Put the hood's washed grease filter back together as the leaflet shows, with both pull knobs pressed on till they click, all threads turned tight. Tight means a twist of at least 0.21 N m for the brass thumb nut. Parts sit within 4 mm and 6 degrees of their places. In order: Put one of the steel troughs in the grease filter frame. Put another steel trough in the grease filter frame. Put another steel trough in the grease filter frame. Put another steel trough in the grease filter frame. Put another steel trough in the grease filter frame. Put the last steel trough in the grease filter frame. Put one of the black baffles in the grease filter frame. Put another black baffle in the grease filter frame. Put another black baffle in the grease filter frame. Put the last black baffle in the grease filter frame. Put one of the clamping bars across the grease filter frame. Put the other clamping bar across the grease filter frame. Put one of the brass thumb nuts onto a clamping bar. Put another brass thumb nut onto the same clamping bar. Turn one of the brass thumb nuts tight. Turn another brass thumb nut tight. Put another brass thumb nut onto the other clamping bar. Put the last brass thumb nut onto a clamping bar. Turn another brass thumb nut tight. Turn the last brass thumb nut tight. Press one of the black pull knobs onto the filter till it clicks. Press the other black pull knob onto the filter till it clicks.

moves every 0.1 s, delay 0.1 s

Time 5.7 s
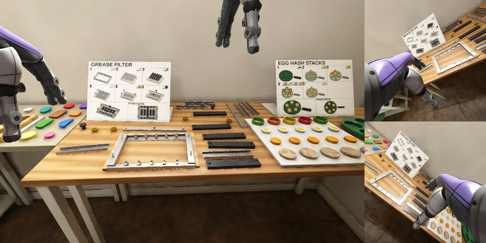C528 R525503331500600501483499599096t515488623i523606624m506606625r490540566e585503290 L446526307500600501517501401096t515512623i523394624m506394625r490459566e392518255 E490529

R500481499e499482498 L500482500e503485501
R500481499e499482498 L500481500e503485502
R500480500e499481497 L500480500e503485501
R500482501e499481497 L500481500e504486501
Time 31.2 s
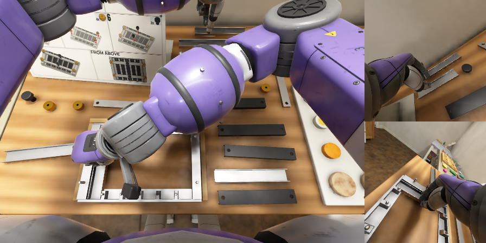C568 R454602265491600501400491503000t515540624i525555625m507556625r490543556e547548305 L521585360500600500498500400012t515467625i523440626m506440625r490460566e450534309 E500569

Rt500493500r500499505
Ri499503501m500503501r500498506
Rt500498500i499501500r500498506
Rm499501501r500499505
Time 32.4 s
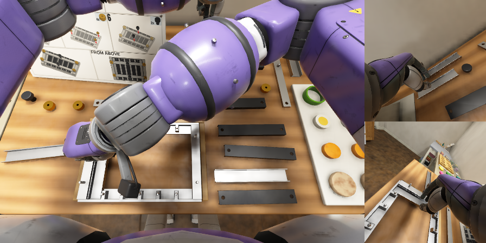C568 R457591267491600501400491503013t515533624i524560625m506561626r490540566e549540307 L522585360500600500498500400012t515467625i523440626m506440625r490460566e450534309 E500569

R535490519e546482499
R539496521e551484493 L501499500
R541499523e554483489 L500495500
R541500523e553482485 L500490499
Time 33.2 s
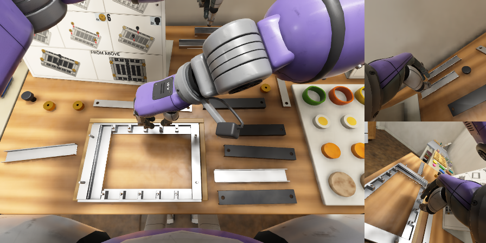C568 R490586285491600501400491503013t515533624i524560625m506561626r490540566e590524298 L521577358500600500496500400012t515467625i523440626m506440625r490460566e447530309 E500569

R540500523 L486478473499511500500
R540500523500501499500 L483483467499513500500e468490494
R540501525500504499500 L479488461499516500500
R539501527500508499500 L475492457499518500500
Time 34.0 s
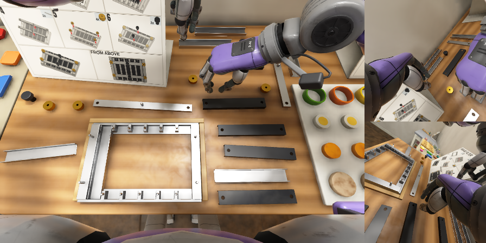C568 R524586308492600502403492523013t515533624i524560625m506561626r490540566e616518273 L502565329500600501454501411012t515467625i523440626m506440625r490460566e415525300 E500569

R519500543500529498500 L456501469499519500500e447499455
R515500544499532498500 L454501471499519500500e449499448
R509499545499534498500 L454500473499519500500
R506501548499535498500 L453501473499520500500
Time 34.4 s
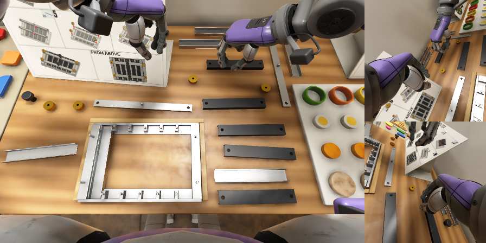C568 R534586326495600503421495561013t515533624i524560625m506561626r490540566e616517273 L483566315500600501431501428012t515467625i523440626m506440625r490460566e393524281 E500569

R502499548499533498500 L454502475499519500500
R500500548499532498500 L453504475499519500500
R498500548500530499500e471501531 L455507476499518500500
R498500547500526499500e469500529 L460511479499516500500
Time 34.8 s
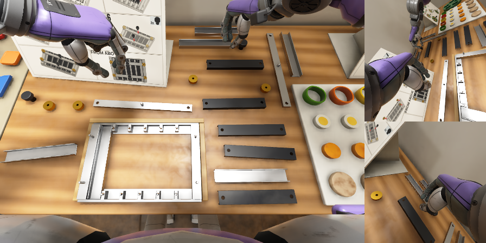C568 R536586347499600501461499592013t515533624i524560625m506561626r490540566e607518284 L463566303500600501413500451012t515467625i523440626m506440625r490460566e378523254 E500569

R499503546500521499500e469502526 L466517483499513500500
R498507542500517500500e470505523 L473522487499511500500
R498514532500512500500 L481527490499508500500
R499519522500507499500 L487528493500505500500
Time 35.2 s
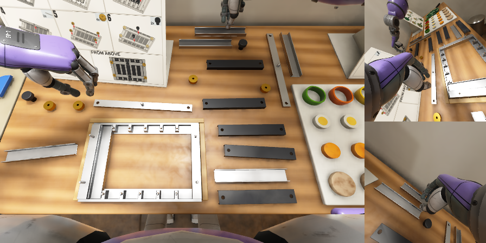C568 R536587367500600500493500600013t515533624i524560625m506561626r490540566e594519295 L448573296500600500405500470012t515467625i523440626m506440625r490460566e375522236 E500569

R499518511501503499500 L494521497
R499514505501501500500 L498514498
R499507501 L499507499
hold
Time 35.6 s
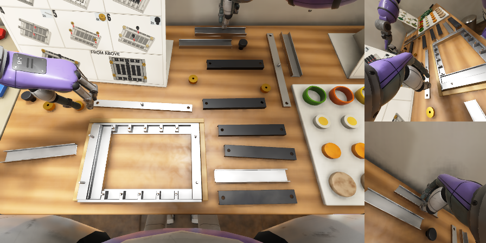C568 R536594373500600500500500600013t515533624i524560625m506561626r490540566e589523299 L445582293501600500403501474012t515467625i523440626m506440625r490460566e375522233 E500569

hold
hold
R500505500500501500500
R500511499
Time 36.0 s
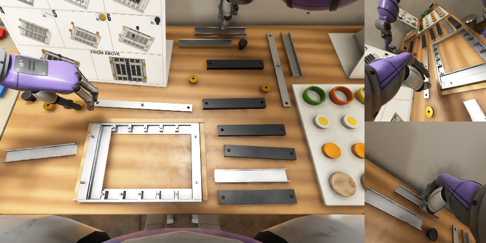C568 R535594373500600500500500600013t515533624i524560625m506561626r490540566e589524299 L444583293500600500404501474012t515467625i523440626m506440625r490460566e375522233 E500569

R499515499
R499517500
R500515500
R500509500
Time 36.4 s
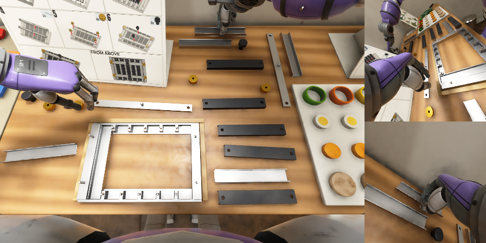C568 R535601373500600500501500600013t515533624i524560625m506561626r490540566e588527299 L444583293500600500404500474012t515467625i523440626m506440625r490460566e375522233 E500569

hold
R500501500
R500501500
Rm501500499
Rt500501500i500498500m501497499
Rt500504500i500496500m500495500
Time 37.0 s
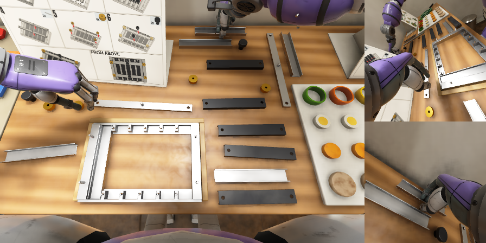C568 R535603373500600500501500600012t515533624i524560625m506560625r490540566e587529299 L444583293500600500404501474012t515467625i523440626m506440625r490460566e375522233 E500569

Ri500496500
Rt500504500i500495500m500496500
Rt500503500i500495500m500495500
Rt500503500i500495500m500495500
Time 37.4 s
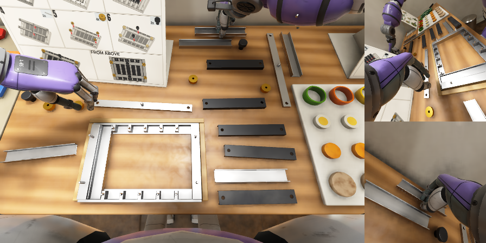C568 R535603373500600500501500600003t515537624i524555625m506555625r490540566e587529299 L444583293500600500404500474012t515467625i523440626m506440625r490460566e375522233 E500569

Rt500503500i500496500
Rt500507498i499497499m500497498
Rt502522490i497490495m499491494r500501498
Rt505535480i495484491m498484489r500500497
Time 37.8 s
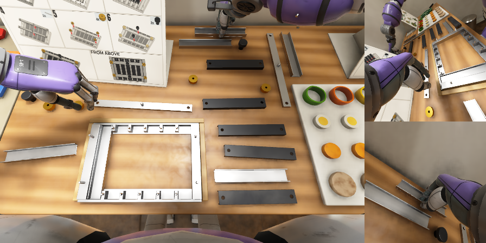C568 R535603373500600500501500600000t515538625i524552626m506552626r490540566e587529299 L444583293500600500404501474012t515467625i523440626m506440625r490460566e375522233 E500569

Rt505537478i495482490m498482489r500500497
R500497500i494482491m498482489r500500497e499495501
R500494500r500500497
R500489500
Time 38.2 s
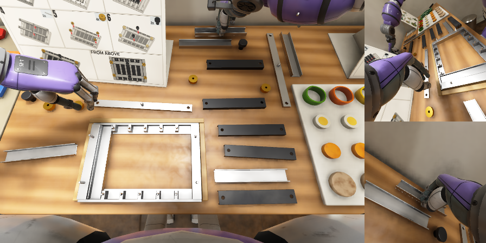C568 R535602373500600500501500600000t515541623i524552625m506552625r490540562e587528300 L444583293500600500404501474012t515467625i523440626m506440625r490460566e375522233 E500569

R500483500t506535480i495480490r500501497
R499475497500499500500
R498471492500497500500
R497474485500494500500t505535480r500501498
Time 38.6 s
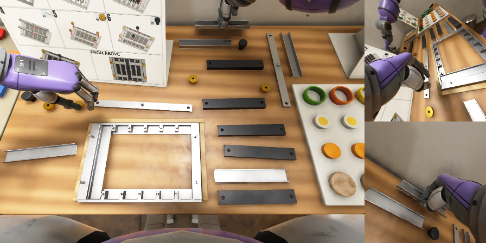C568 R535594372500600500500500600000t515542623i523552625m506552625r490541558e589524299 L444583293500600500404501474012t515467625i523440626m506440625r490460566e375522233 E500569

R494479477500491500500e515485490
R493486469501486500500e517488488
R492492463501481500500r500501499
R491497459501476500500
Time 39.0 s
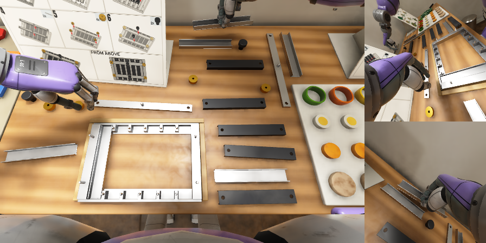C568 R532586360500600502482498598000t515542623i523552625m506552625r490542557e596518294 L444583293501600500404501474012t515467625i523440626m506440625r490460566e375522233 E500569

R490499459501472501500
R490501458501467501500
R489500459501465501500e515493484
R487500460500464502500
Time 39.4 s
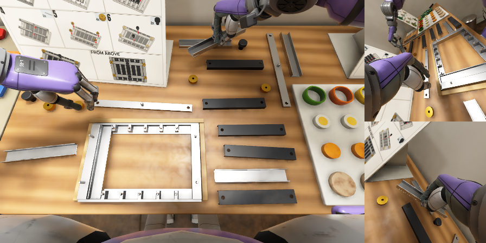C568 R528585343499600504442496581000t515542623i523552625m506552625r490543556e605518286 L444583293501600500404501474012t515467625i523440626m506440625r490460566e375522233 E500569

R485500460500463502500
R483501461501465502500
R481500463500468502500
R480501464499472502500
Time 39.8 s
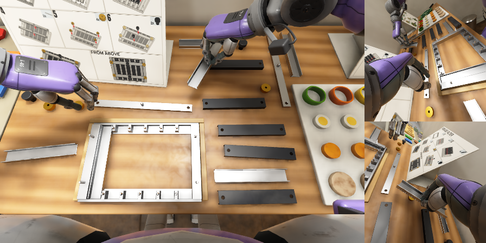C568 R521585325494600504409493541000t515542623i523552625m506552625r490543556e609516282 L444583294500600500404501474012t515467625i523440626m506440625r490460566e375522234 E500569

R477501464500475502500e493504508
R475500466500479501500e489501512
R473500467499483501500e485501515
R472500467499490501500e482497516
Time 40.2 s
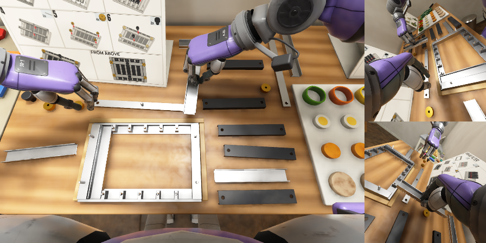C568 R511585310492600501401492506000t515542623i523552625m506552625r490543556e606516285 L444583293500600500404500474012t515467625i523440626m506440625r490460566e375522234 E500569

R472500470
R470500471500499500500
R469500470
R469500471
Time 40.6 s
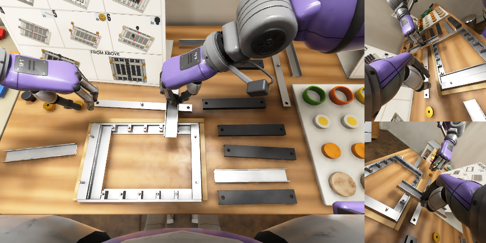C568 R497585296492600500400492500000t515542623i523552625m506552625r490543556e597514293 L444583293500600500404500474012t515467625i523440626m506440625r490460566e375522233 E500569

R469500472
R470500472
R469500471
R469499471
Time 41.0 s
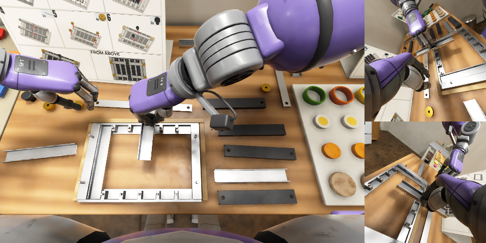C568 R484585283492600500400492500000t515542623i523552625m506552625r490543556e584520301 L444583293500600500404500474012t515467625i523440626m506440625r490460566e375522233 E500569

R469500471
R470502473
R472506474
R479513480e468520503
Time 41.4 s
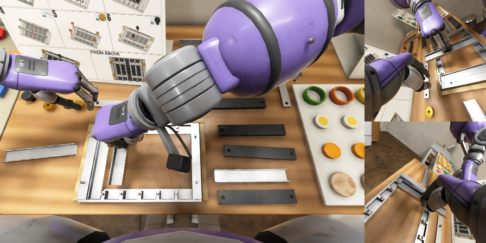C568 R470586271492600500400492500000t515542623i523552625m506552625r490543556e566529307 L444583293500600500404500474012t515467625i523440626m506440625r490460566e375522233 E500569

R486518486e479521499
R492518492500500501500t505534481i495480489e489518498
R497513497e497512498
R500507499
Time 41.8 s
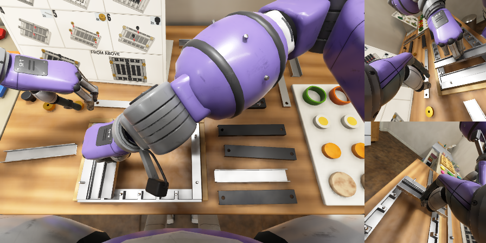C568 R465593266491600500400491500000t515541623i524552625m506552625r490543556e556537308 L444583293500600500404500474012t515467625i523440626m506440625r490460566e375522233 E500569

hold
hold
hold
R500501500500500501500
R501502500500499503500
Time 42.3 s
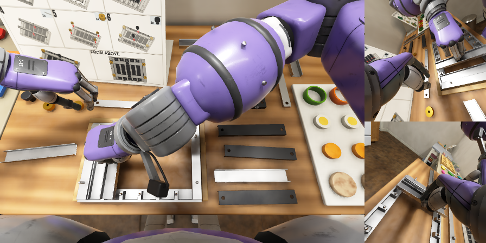C568 R465594266491600500400491500000t515541623i524552625m506552625r490543556e556539307 L444583293500600500404501474012t515467625i523440626m506440625r490460566e375522233 E500569

R501507499500499503500
R501512499500499503500
R500513500
R500512500
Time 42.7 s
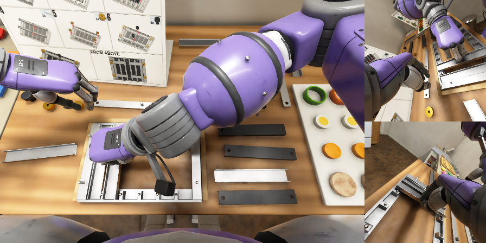C568 R465598265486599500401486499000t515541623i524552625m506552625r490543556e559543306 L444583293500600500404501474012t515467625i523440626m506440625r490460566e375522233 E500569

R500509500
R500507500
R500505500
R500503500
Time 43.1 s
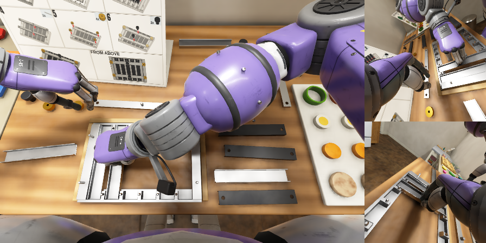C568 R465601265486599500401486499000t515541623i524552625m506552625r490543556e560547305 L444583293500600500404500474012t515467625i523440626m506440625r490460566e375522233 E500569

hold
hold
Rt503527487i496485493m499486492
Rt501510497i499495498m499495498
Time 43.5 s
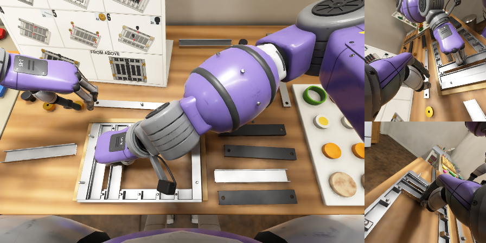C568 R465602265486599500401486499000t515541623i524552625m506552625r490543556e560547304 L444583293500600500404500474012t515467625i523440626m506440625r490460566e375522233 E500569

Rt500499500i500501500m501500500
Ri500502500m501501500
Rt500499499m501502499
Rt500499499i500502499m500502499
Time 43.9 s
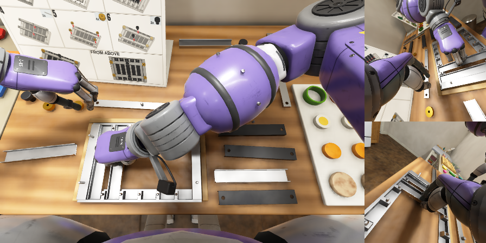C568 R465602265486599500401486499000t515539624i524554625m506553625r490543556e560547304 L444583293500600500404500474012t515467625i523440626m506440625r490460566e375522233 E500569

Rt500495500i500506500m501506500r500499501
Rt500494500r500499505
Rt500496501r500497506
Rt500499501m500502500r500498507
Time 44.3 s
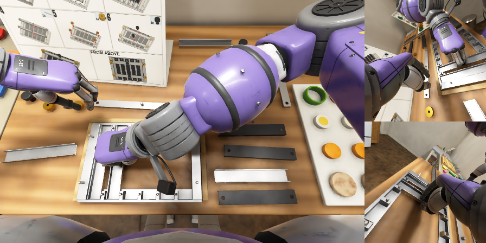C568 R465602265486599500401486499011t515534623i524559625m507559625r490542559e560547304 L444583293500600500404500474012t515467625i523440626m506440625r490460566e375522233 E500569

Ri499501500r500499505
R500497500
R500493500r500500502
R500487500
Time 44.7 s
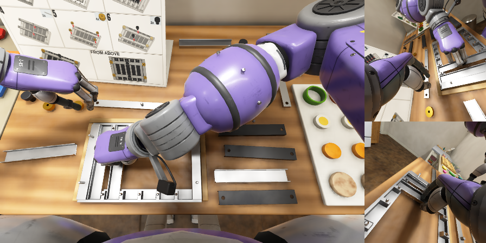C568 R465601265486599500401486499012t515533624i523560625m507560625r490540565e560547305 L444583293500600500404500474012t515467625i523440626m506440625r490460566e375522233 E500569

R502480501
R507475505e506474506
R513473510
R522477516500500499500
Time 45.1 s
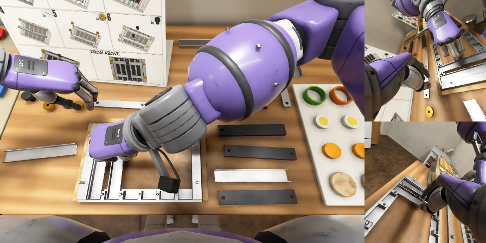C568 R467592267486599500401486499012t515534624i523561625m507560625r490540566e561540307 L444583293500600500404501474012t515467625i523440626m506440625r490460566e375522233 E500569

R532483522 L501500500
R538490527500500499500 L505500501
R543496531500500498500 L510500502
R544499532499500498500 L518500504
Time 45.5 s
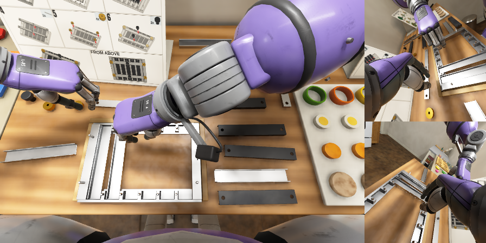C568 R481585277488599501401488499012t515534624i523561625m507560625r490540566e577527304 L446583294501600500404501474012t515467625i523440626m506440625r490460566e375522234 E500569

R544500532499500498500e541463475 L526500506
R545500533500500498500e535462473 L535500508
R544500533500501498500e532476472 L541500509
R544500533500501498500e532495471 L544500509
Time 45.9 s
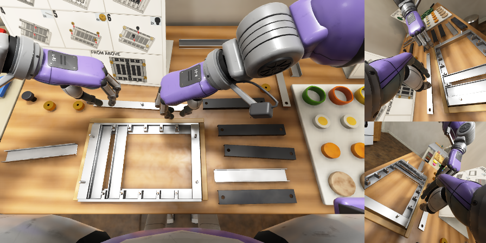C568 R501586291490599500401490499012t515534624i523561625m507560625r490540566e596513293 L458584297500600500404500474012t515467625i523440626m506440625r490460566e376526246 E500569

R545501532500500497500 L545500510e519511551
R544500530 L544499510
R544499531500500498500 L544499510
R544501531 L544500509500500500500
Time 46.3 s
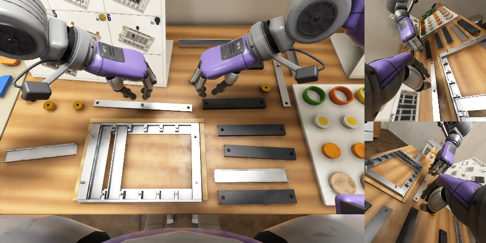C568 R521585305492600500400492500012t515534624i523561625m507560625r490540566e610513280 L478583301500600500403500474012t515467625i523440626m506440625r490460566e384530267 E500569

R545501532500500498500 L544500510
R544500532500500498500e507503489 L543500511500497500500
R544500532500500498500 L543500513500493499500
R545500532500500498500 L542500517501487499500
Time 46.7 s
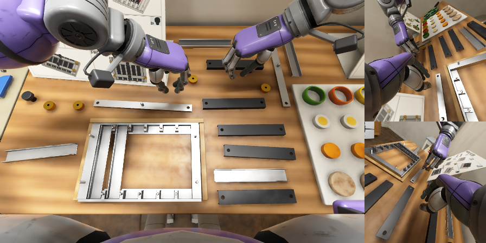C568 R540586320494600500400494501012t515534624i523561625m507560625r490540566e616518272 L498584306500600499404499471012t515467625i523440626m506440625r490460566e398535286 E500569

R543501531500500498500 L539500521501482500500
R543500531501501498500 L535499526501477500500e540506525
R544501532500501497500e495500508 L530500532501472500500e540505522
R544500532e492499513 L524500537501468500500e538505517
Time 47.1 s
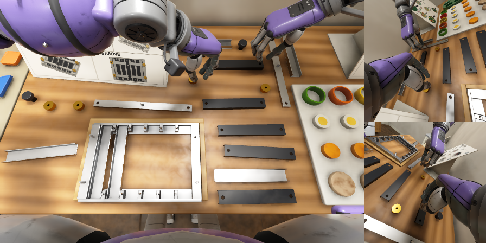C568 R560586333496600500400496501012t515534624i523561625m507560625r490540566e616519272 L514583315500600500417499444012t515467625i523440626m506440625r490460566e416538299 E500569

R544500533500500498500e489501516 L517499542501465499500e537504514
R542503531501500498500 L509499544501464500500e533503510
R540507528500500497500 L504500546500465500500e531502508
R531513522 L501500546501469500500e528499507
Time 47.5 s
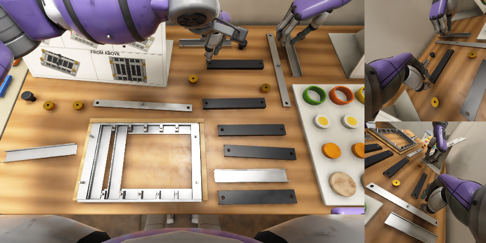C568 R579586347498600500400498501012t515534624i523561625m507560625r490540566e612520279 L521583334500600499456500410012t515467625i523440626m506440625r490460566e433540305 E500569

R520520515 L498503545501474501500e526500505
R511519509 L498506542501479500500e524501503
R504513504 L499512536501484500500e520503502
R501508501 L498520527501489500500e516507500
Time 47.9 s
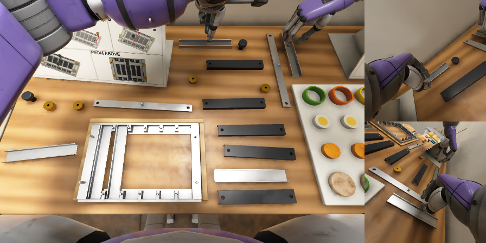C568 R587594352499600500400499501012t515534624i523561625m507560625r490540566e605525286 L522585352500600500491500400012t515467625i523440626m506440625r490460566e444540307 E500569

L498522517501494500500
L498519510500497500500
L498515503
L499507501
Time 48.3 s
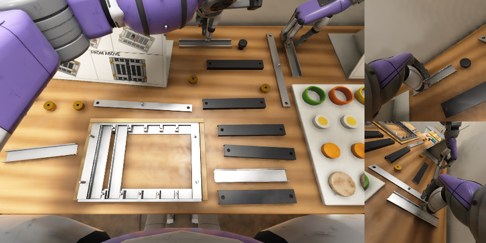C568 R587595352500600500400500501012t515534624i523561625m507560625r490540566e604526287 L521594359500600499500499400012t515467625i523440626m506440625r490460566e450543307 E500569

hold
hold
hold
R500505499501501500500 L500505499
R501511498 L500511499501500500500
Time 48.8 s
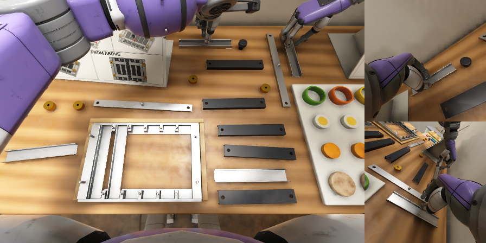C568 R587595352500600500400500501012t515534624i523561625m507560625r490540566e604526287 L521595359500600500499500400012t515467625i523440626m506440625r490460566e450544306 E500569

R501516499 L500516499
R500518500 L500517500
R500514500 L500514500
R500509500 L500509499
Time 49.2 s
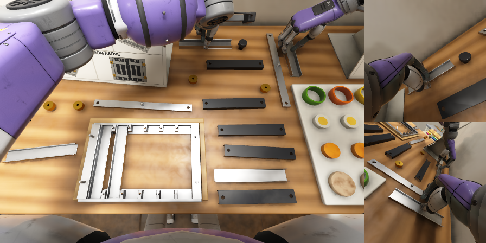C568 R588601352500600501400500502012t515534624i523561625m507560625r490540566e604530287 L521601359500600501500501400012t515467625i523440626m506440625r490460566e450548305 E500569

R500504500 L500504500
L500502500
hold
Lm501500500
Rt500502500i500498500m500498500 Lt500496500i500504500m501503500
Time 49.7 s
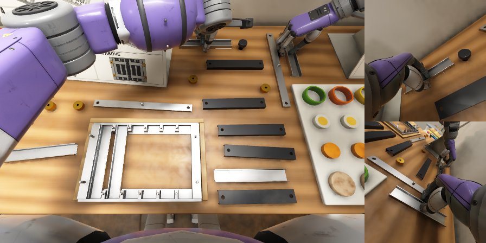C568 R588603352500600501400500502012t515534624i523561625m507560625r490540566e604531287 L521603359500600501499501400012t515467625i523440626m506440625r490460566e450549305 E500569

Rt500505500i500496500m500496500 Lt500493500i500506500m500505500
Rm500496500 Li500507499m500505500
Rt500504500i500496500m500495500 Lt500494499i500507499m500505500
Rt500504500i500496500m500495500 Lt500495500m500505500
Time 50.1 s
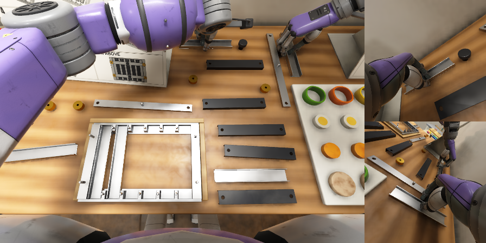C568 R588603352500600501400500502004t515538624i523557625m507557625r490540566e604531287 L521603359500600501499501400001t515461625i524446626m506445625r490460566e450549305 E500569

Rt500504500i500496500m500495500 Lt501484494i498507497m499506497r500500498
Rt500501500i500495500m499500500 Lt503469484i496513493m499512492r500500497
Rt501514494i499494497m499493496r500500499 Lt506459474i495519489m498517488r500500497
Rt504529486i497488494m498487492r500500497 Lt506461476i496520490r500500497
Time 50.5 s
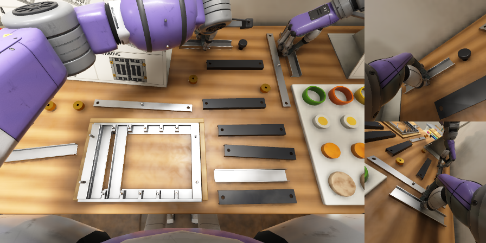C568 R588603352500600501400500502000t515539625i524554626m507554626r490540566e604531287 L521603359500600501499501400000t515458625i523447625m507447625r490459565e450549305 E500569

Rt506539476i496483490m498481488 Lm497518489r500500497
Rt506537478r500500497 Lt506462477r500500497
R500499500i497481490r500500497 L500498500r500500497
R500498500t505535480i499479490m499483490 L500494500
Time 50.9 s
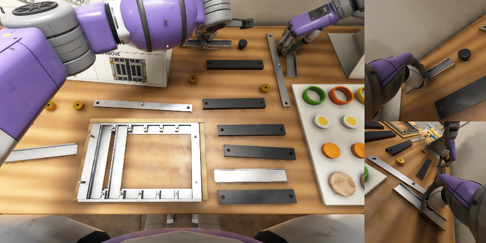C568 R588603352500600501400500502000t516543623i519554625m506552624r490540563e604531287 L521603359500600501499501400000t515457624i523447625m506447625r490459560e450549305 E500569

R500496500r500500497 L500489500r500499497
R500494500 L500483500e498489504
R500493500t503535479i496480490r500501497 L500476499500502500500e496485505
R500491500 L501472496500506500500r500499498e494485505
